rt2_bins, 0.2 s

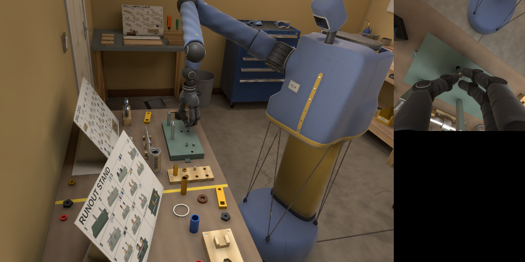R 592 -309 87, 0 4 -100, -12 99 4, 1, tips 0 -12 176, 15 14 178, -15 8 177. Base. Camera 1356 703 845, -53 -65 -53, -80 59 8

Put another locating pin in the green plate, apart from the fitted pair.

0 127 126 123 128 128 128 255 128 128 128 128 128 128 128 128 128 128 128 128
